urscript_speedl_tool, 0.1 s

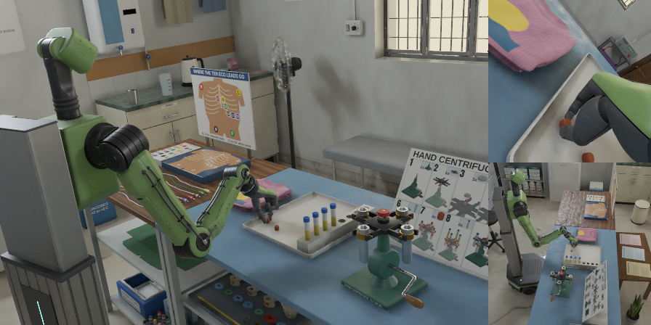R 4 768 1567, 13 98 -12, 68 0 73, 3, tips 15 34 124, 16 60 125, 6 44 72, -10 41 63. Base. Camera 791, -3 33 94, 100 10 0

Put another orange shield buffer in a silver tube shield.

speedl(in_tool([-0.018, -0.001, -0.104, 0.01, 0.01, 0.04]), a=5)
rq_move(254)
set_thumb([0.000, 0.000, 0.000])
set_index([0.000, 0.000, 0.000])
set_middle([0.000, 0.000, 0.000])
set_ring([0.000, 0.000, 0.000])
set_base([0.000, 0.000, 0.00])
